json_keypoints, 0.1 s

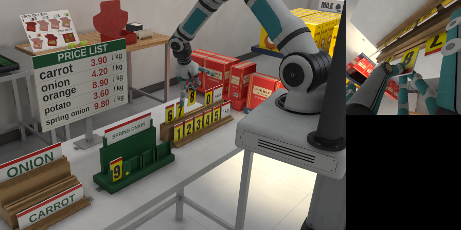R 598 -275 219, -4 -40 -92, 99 -16 3, 4, tips 0 -8 147, 109 -35 133, 7 8 147, -7 9 147, -107 -35 133. Base. Camera -180 1033 809, 50 -75 -43, -82 -57 2
{"arm": {"points": [602.7, -227.1, 328.9, 585.9, -272.6, 218.5, 609.9, -276.5, 219.1], "thumb": [0.0, -8.4, 147.0], "index": [108.9, -35.3, 132.9], "middle": [6.6, 8.4, 147.3], "ring": [-7.0, 8.8, 147.2], "little": [-107.2, -35.1, 133.5]}, "base": [0.0, 0.0, 0.000]}

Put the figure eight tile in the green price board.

{"arm": {"points": [570.0, -192.3, 339.3, 555.0, -238.2, 228.9, 574.7, -241.3, 229.4], "thumb": [0.0, -5.5, 145.5], "index": [109.4, -36.0, 132.6], "middle": [3.6, 5.6, 145.2], "ring": [-5.2, 7.4, 146.1], "little": [-104.5, -34.2, 135.5]}}
